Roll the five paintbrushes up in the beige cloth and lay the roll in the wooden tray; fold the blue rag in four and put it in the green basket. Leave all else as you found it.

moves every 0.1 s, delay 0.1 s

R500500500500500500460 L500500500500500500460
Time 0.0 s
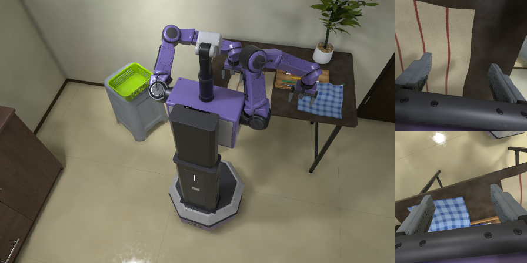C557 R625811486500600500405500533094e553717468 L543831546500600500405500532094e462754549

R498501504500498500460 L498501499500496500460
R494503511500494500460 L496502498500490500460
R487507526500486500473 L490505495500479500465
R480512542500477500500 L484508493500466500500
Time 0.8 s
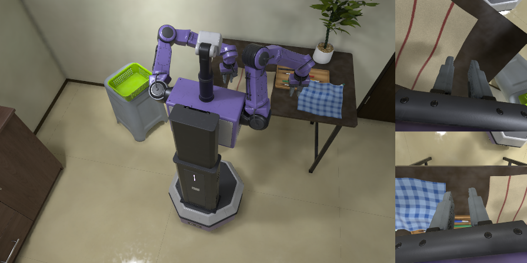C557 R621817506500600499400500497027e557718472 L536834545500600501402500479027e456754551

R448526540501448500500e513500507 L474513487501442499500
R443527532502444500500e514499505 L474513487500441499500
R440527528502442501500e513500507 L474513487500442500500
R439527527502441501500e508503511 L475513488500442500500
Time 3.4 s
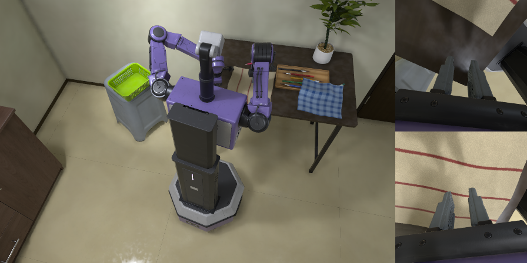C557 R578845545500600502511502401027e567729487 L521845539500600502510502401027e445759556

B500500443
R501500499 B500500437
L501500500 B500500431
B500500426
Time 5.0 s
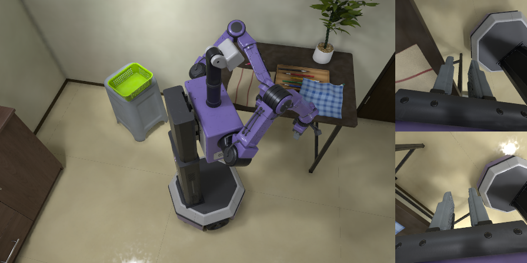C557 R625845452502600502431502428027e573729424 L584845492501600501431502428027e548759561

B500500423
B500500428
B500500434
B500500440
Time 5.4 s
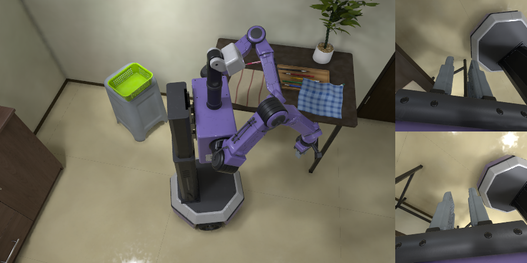C557 R623845425502600501417502445027e566729409 L591845473501600501417502445027e572759548

B500500446
B500500453
B500500460
R499500500 L499500500 B500500468
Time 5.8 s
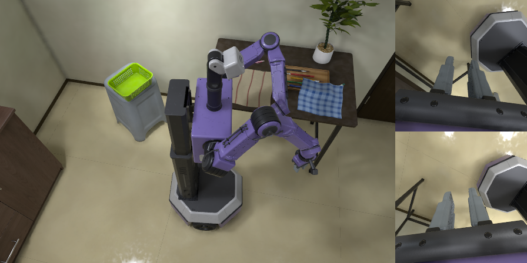C557 R618845406502600501409502458027e559729399 L594845459502600501409502459027e586759536

B500500475
B500500484
R498500501 L499500500 B500500492
B504500498
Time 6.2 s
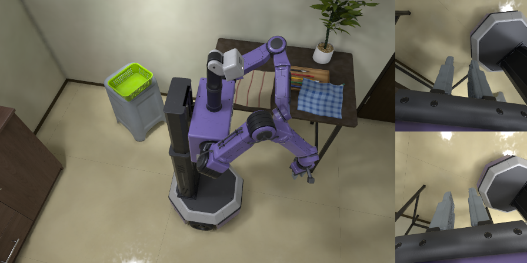C557 R615845398502600501406502465027e555729395 L595845452502600501406502465027e593759530

B512500500
R500500501 B524500500
L500501502 B536500501
B547500501
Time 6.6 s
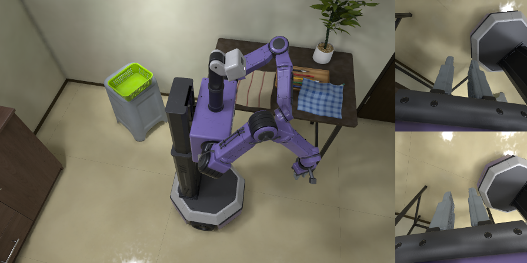C557 R618844397503600501406503466027e560729394 L598844451502600501406502466027e597759529

B556500501
B562500500
B568500500
B571500500
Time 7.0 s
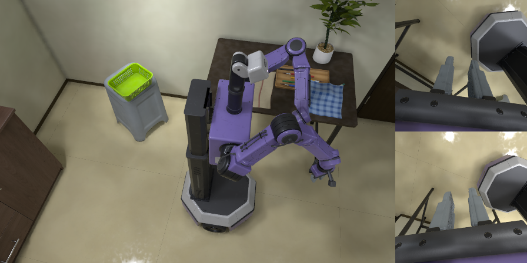C557 R640844394502600501406502466027e581729391 L620845448502600501406502466027e618759526

B572500500
B570500500
B568500501
B562500501
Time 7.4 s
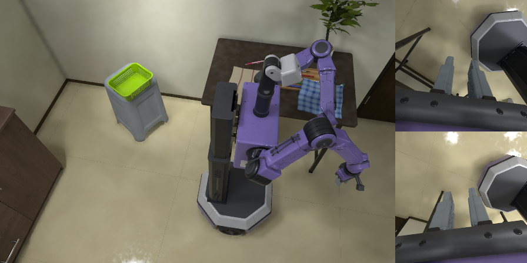C557 R668845389502600501406502466027e609729386 L648845443502600501406502466027e646759521

B555500500
B545500500
B535500500
B523500500
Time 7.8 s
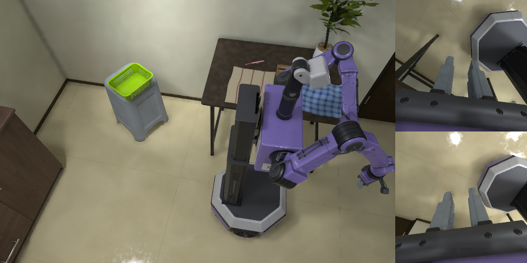C557 R691845386502600501406502466027e631729383 L671845440501600501406501466027e669759518

B512500500
B503500504
B500500512
B499500524
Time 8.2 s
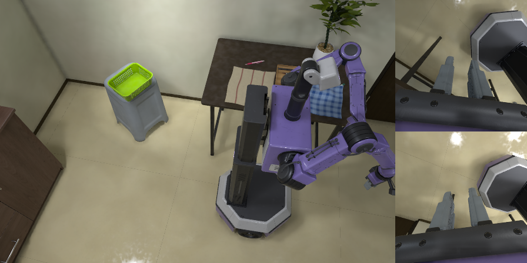C557 R697845385502600501406502465027e638729382 L677845439501600501406502465027e675759517

R499500500 B500500535
B500500545
R498500500 L499500500 B500500554
B500500563
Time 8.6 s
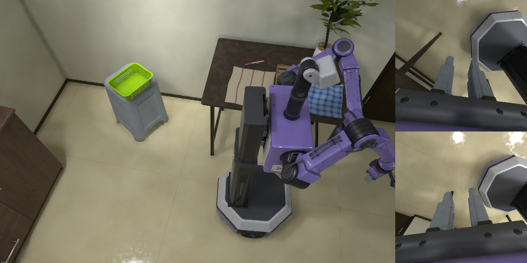C557 R701845395502600501410502457027e642729387 L676845447502600501410502457027e667759524

R499499500500499500500 B500500570
R499500500 L499500500500499500500 B500500576
L499500500 B500500581
B500500584
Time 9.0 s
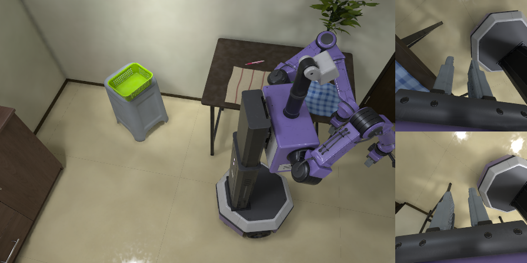C557 R706845418502600501420502441027e650729399 L672845465501600501419502441027e649759539

B500500586
B500500586
B500500586
B500500583
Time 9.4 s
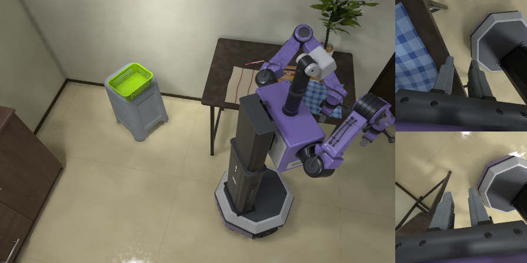C557 R707845448501600502436502423027e657729415 L663845485501600501436502423027e622759551

B500500579
B500500573
B500500567
B500500559
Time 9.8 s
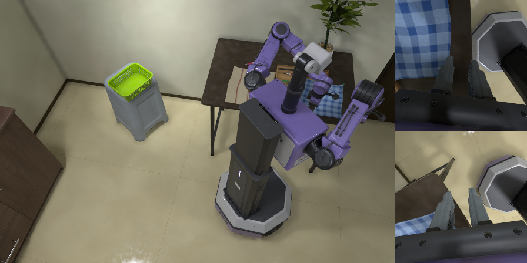C557 R701845475501600502455502411027e660729432 L650845501501600502455502411027e596759557

B500500550
B500500540
L501500500 B500500530
R501500500 B500500519
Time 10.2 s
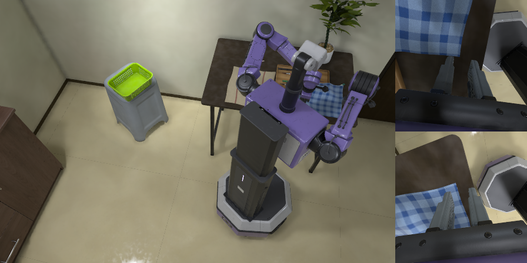C557 R694845492501600502469502405027e659729443 L639845510501600502468502405027e578759557

B500500509
R502500499500501500500 L501500500
hold
L501500500
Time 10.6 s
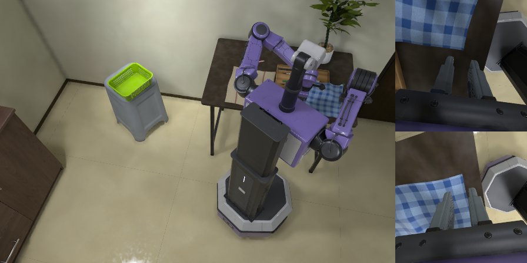C557 R692845495501600502472502404027e659729446 L637845512500600502472502404027e573759557

R500499500
L500500500500501500500
hold
hold
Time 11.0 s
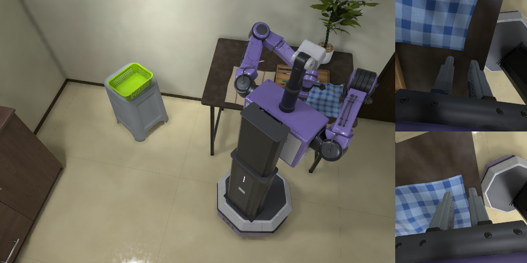C557 R692845495501600502471502404027e659729446 L637845512500600502472502404027e574759557

R500500500
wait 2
R500503501 L502503501
R500508501e505504506 L504507503
R500516503500499500500e508509512 L507515506500499500500
R499523504500498500500 L509522508500498500500
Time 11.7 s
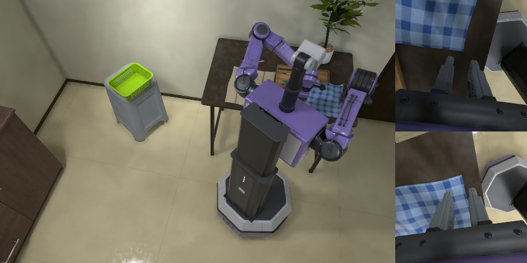C557 R692845495501600502471502404027e659729446 L637845511500600502471502404027e574759557

R499526505 L510526508
R499526504 L509526508
R499520503 L506520505
R500514501 L503514502
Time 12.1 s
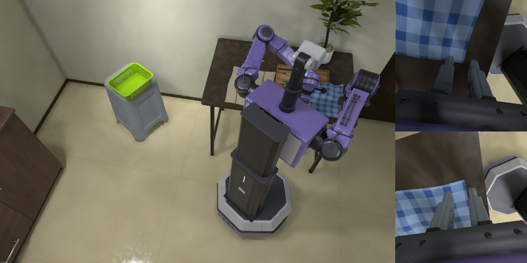C557 R693853496501600502473502404027e664734449 L641853511500600502472502404027e580763556

R500507500
hold
L500501500
hold
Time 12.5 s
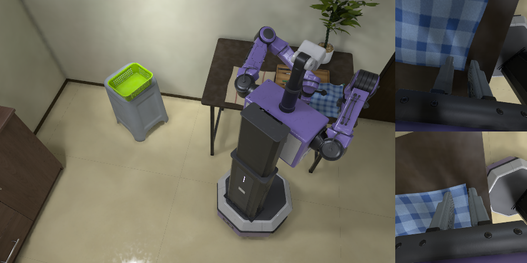C557 R693856496501600502473502404027e665736451 L642856511500600502473502404027e582765556

hold
R500501500 L500501500
R500502500 L500502500
R500504500 L500504500
R500505500 L500506500
R500507500 L500507500
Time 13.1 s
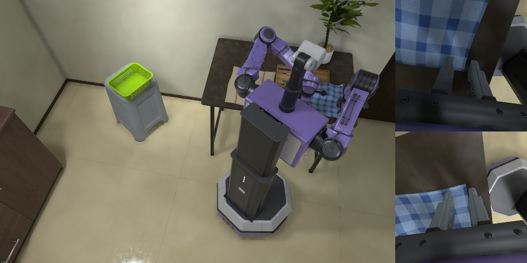C557 R693857497501600502473502404027e665736451 L642857511500600502473502404027e582765556

R500508500 L500507500
R500508500 L500507500
R500507500 L500508500
R500507500 L500508500
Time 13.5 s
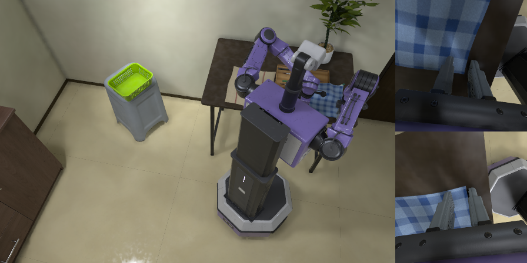C557 R693859497501600502473502404027e666738452 L642859511500600502473502404027e582766556

R500500500 L500500500
hold
hold
hold
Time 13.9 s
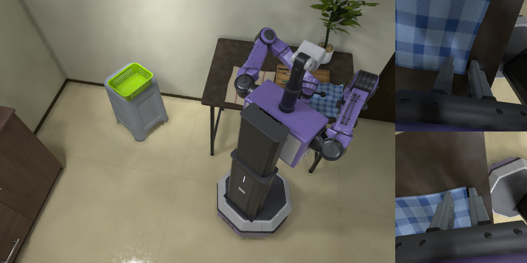C557 R693859497501600502473502404027e666738452 L642859511500600502473502404027e583766556

hold
hold
R500502500 L500502500
R501503499 L500503499
L500504499
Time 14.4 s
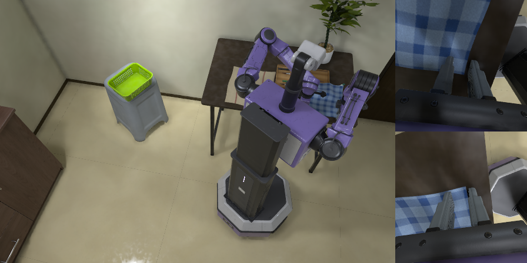C557 R693859497501600502473502404027e666738452 L642859511500600502473502404027e583766556

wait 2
R500505500
hold
R500506499
R501506499499499500473 L500504500499499500473
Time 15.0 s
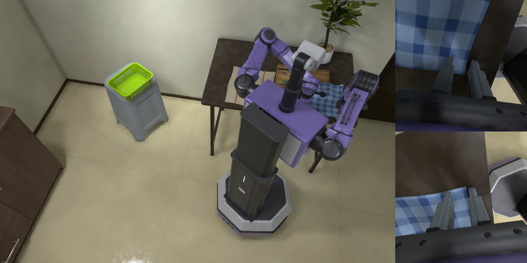C557 R693859497501600503473503404027e666738452 L642859511501600503473503404028e583766556

hold
R501506499 L500504500
hold
hold
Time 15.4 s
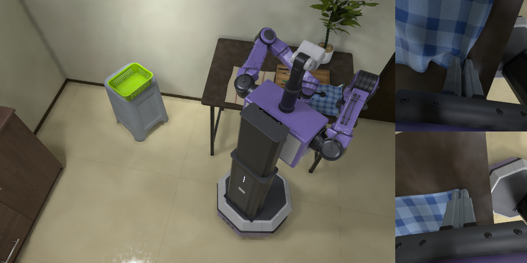C557 R693859497501600503474503404002e667738452 L642859511501600502474502404009e583766556

hold
R502502496 L501500497
R504496492 L503495493
R508488484 L508487482500500500500
R513480476 L514481471
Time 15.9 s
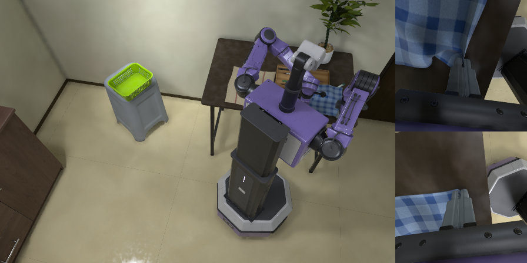C557 R693859496501600502474502404002e666737451 L642859510501600502474502404002e583766556

R516479466 L519480460
R519483459 L522484454
R520490457 L524491451
R521495459 L523496453
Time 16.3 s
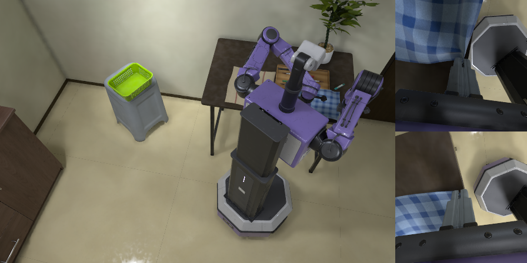C557 R689853484501600503474503404002e664730444 L638853497501600502474503404002e586763553

R517498466 L519499461
R512500474 L514500471
R506500485 L508500483
R503501493
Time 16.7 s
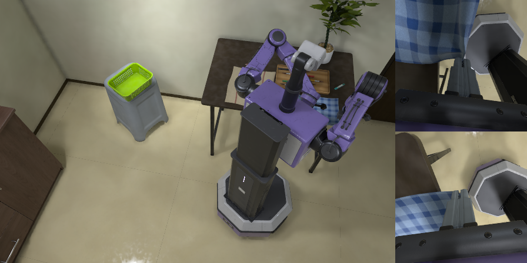C557 R686852473501600502474502404002e663725437 L635852484501600502474503404002e593763549

L501500497
hold
R500500500
L500500500
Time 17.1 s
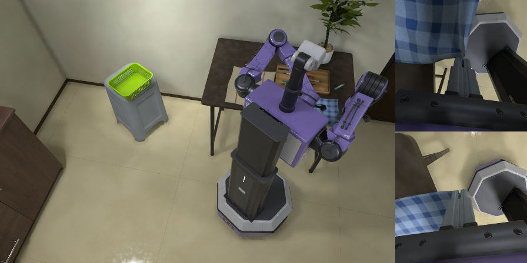C557 R686852472501600502474502404002e663724436 L634852483501600502474502404002e595763548

hold
R499497502500499500500 L499497502500499500500
R498492504500498500500 L498492504500498500500
R495482508500496500500e499494490 L495482508500496500500
R492471514499494500500e498491486 L491472513499494500500
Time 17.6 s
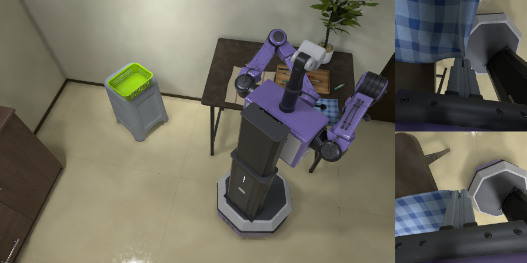C557 R686851473501600502475502403002e663724436 L634851484501600502475502403002e594763548

R487464520498494499500 L487464520498494499500
R483461526496495498500 L484461526497495498500
R480464532494497497500 L480464531495497497500
R478470537493499496500 L478470536493499496500
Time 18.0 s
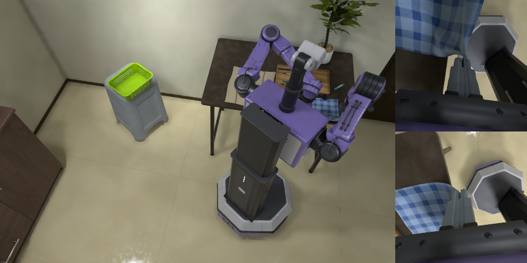C557 R688840480500600500481499402002e659722434 L636840491501600499481499402002e586759552

R475479541492499496500 L476479539492499496500
R473489543492500495500 L474489542491500495500
R473500544491500495500e487534540 L473501543491500495500
R473512543491500495500e490542545 L474512542491500495500
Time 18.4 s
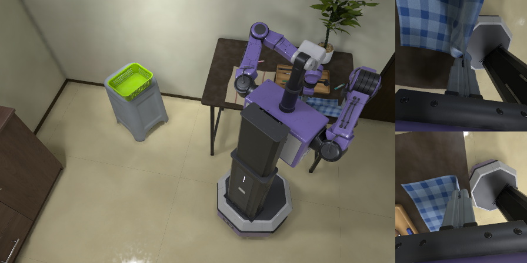C557 R690833495498599490481489402002e659726441 L638833505498599489481489402002e573759557

R475522540492500495500e497549548 L476522540492500495500
R477531537493500495500e499555546 L478530537492500496500
R480536533494500496500e499558542 L480536532493500496500
R482540529495500496500e499561537 L482540528494500496500
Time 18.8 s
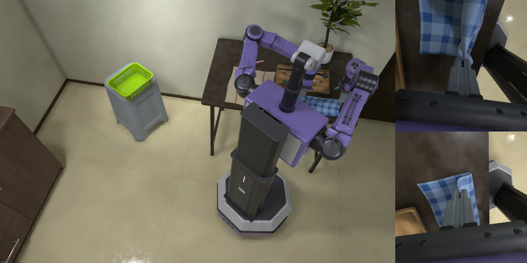C557 R693840510495598478482478404002e667740453 L641840520496598479482478404002e567765561

R486540524496500497500e497557529 L485539523496500497500
R489538519497500498500 L488536519497500498500
R492530514498500499500 L491529514498500499500
R494522510499500499500 L494521509499500499500
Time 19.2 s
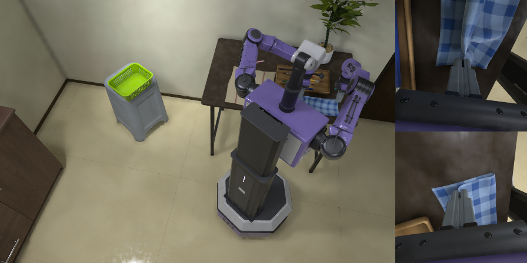C557 R694852518494596472482472406002e673759462 L642852529495596473482472406002e567772562

R496513506 L497512505
R498506503500500500517 L499506502500500499517
hold
hold
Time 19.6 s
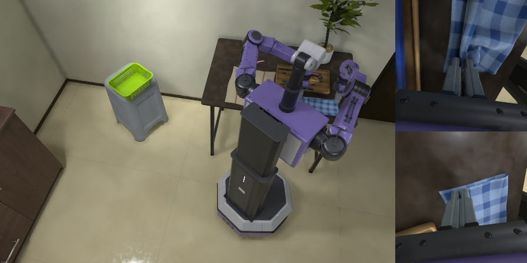C557 R695856521494596471482471406017e674767465 L642857531495596472482471406019e568775562

hold
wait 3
R500495501502500501500 L499494501502500501500
R500488502505501502500 L498487502504500503500
R504477506509505504500 L497475504507500505500
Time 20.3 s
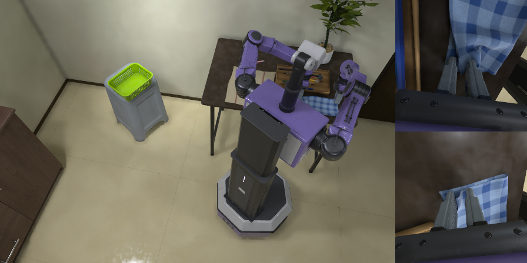C557 R695856521494596472482471406019e674767465 L642856531495596472482471406019e568775562

R512469509512512505500 L494466503509500506500
R530468514514524505500 L485461498509500505500
R548472518515536504538 L472463491507500504508
R561479520514544503500 L456470483506500504500
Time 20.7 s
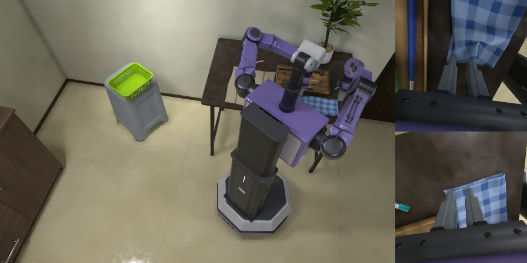C557 R699848521496599484471483406019e675756460 L642847533497598481481481404019e565769562

R566485521512545503500 L442477476505500504500
R563495519509536502500 L433481471505500504500
R556503516506524501500 L429483469504500503500
R542509511 L428484468504500504500
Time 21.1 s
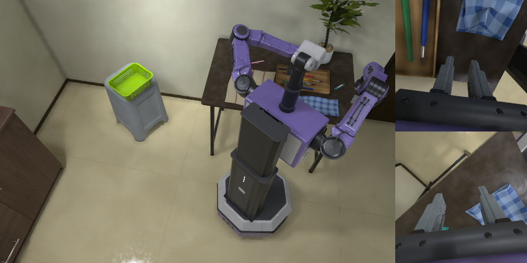C557 R718843513498600498431497428057e680748451 L626838539499599489481489402027e546765561

R529509507501505500500 L428485468504500504500
R517506504 L430485469505501504500
L434486471504501504500
L447489477503500503500
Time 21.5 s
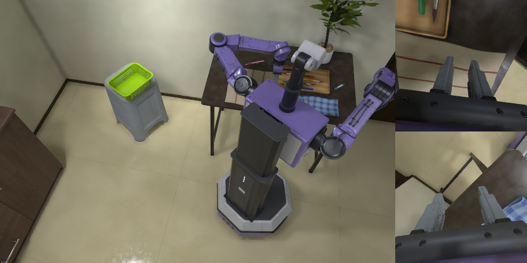C557 R728845507499600500423500436057e685750448 L602833547500600496481496402027e518774554

L461492485501500503500
L477496492
hold
hold
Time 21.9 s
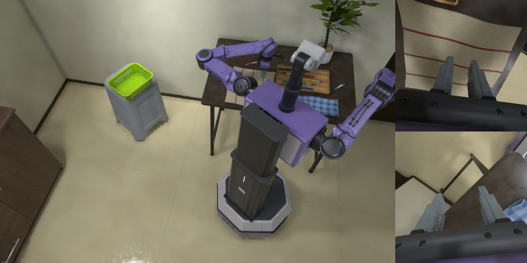C557 R729846507500600500423500436057e685750448 L587830552501600499481500402027e505791545

L498500500500500501500
hold
L500500500
B500500503
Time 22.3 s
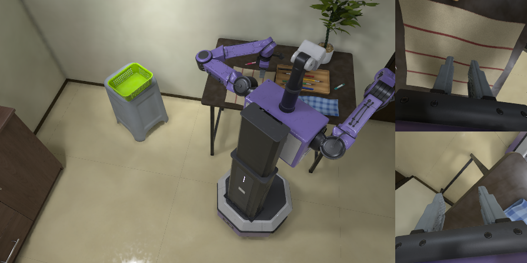C557 R729846507500600500423500436057e685750448 L586830553500600500481500402027e504791544

B499500511
B498500524
R498500500 L499500499 B497500538
B496500551
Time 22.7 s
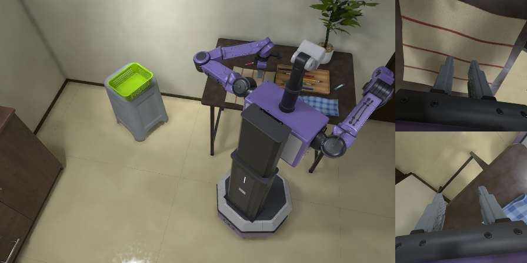C557 R726846513499600500426500433057e685750450 L581830552500600500485500401027e501791542

L498500499 B496500561
R498500500 B495500570
B494500576
B494500581
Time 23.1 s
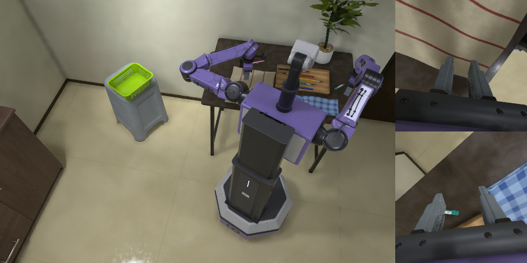C557 R708846535499600500439500421057e680750465 L559830549500600500502500400027e484791526

R499499500 B494499583
L500499499 B494499583
B494500580
B494500575
